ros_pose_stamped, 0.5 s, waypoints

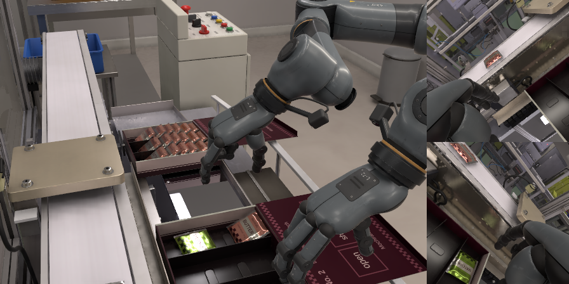R 593 -151 186, 0 -20 -98, 100 -6 1, 54, tips 17 -1 124, 28 94 124, 6 44 75, -13 40 67. L 559 110 208, 0 0 -100, -100 0 0, 96, tips 17 13 122, 29 -106 123, 6 -107 125, -18 -107 121. Camera 830 480 616, -27 -83 -49, -95 31 1
right_pose: {position: {x: 0.5929, y: -0.1512, z: 0.1860}, orientation: {x: 0.725, y: 0.681, z: -0.069, w: 0.073}}
right_gripper: {position: 0.0538}
right_thumb: {thumb_x: 0.0168, thumb_y: -0.0015, thumb_z: 0.1237}
right_index: {index_x: 0.0279, index_y: 0.0938, index_z: 0.1244}
right_middle: {middle_x: 0.0056, middle_y: 0.0438, middle_z: 0.0746}
right_ring: {ring_x: -0.0131, ring_y: 0.0401, ring_z: 0.0666}
left_pose: {position: {x: 0.5595, y: 0.1101, z: 0.2078}, orientation: {x: 0.707, y: -0.707, z: 0.000, w: 0.000}}
left_gripper: {position: 0.0960}
left_thumb: {thumb_x: 0.0168, thumb_y: 0.0126, thumb_z: 0.1220}
left_index: {index_x: 0.0291, index_y: -0.1060, index_z: 0.1235}
left_middle: {middle_x: 0.0056, middle_y: -0.1069, middle_z: 0.1246}
left_ring: {ring_x: -0.0180, ring_y: -0.1070, ring_z: 0.1210}

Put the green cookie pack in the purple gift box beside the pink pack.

right_pose: {position: {x: 0.5889, y: -0.1509, z: 0.1888}, orientation: {x: 0.725, y: 0.681, z: -0.072, w: 0.072}}
right_gripper: {position: 0.0534}
right_thumb: {thumb_x: 0.0164, thumb_y: -0.0016, thumb_z: 0.1237}
right_index: {index_x: 0.0281, index_y: 0.0940, index_z: 0.1244}
right_middle: {middle_x: 0.0056, middle_y: 0.0438, middle_z: 0.0748}
right_ring: {ring_x: -0.0133, ring_y: 0.0401, ring_z: 0.0658}
left_pose: {position: {x: 0.5598, y: 0.1102, z: 0.2075}, orientation: {x: 0.707, y: -0.707, z: 0.000, w: 0.000}}
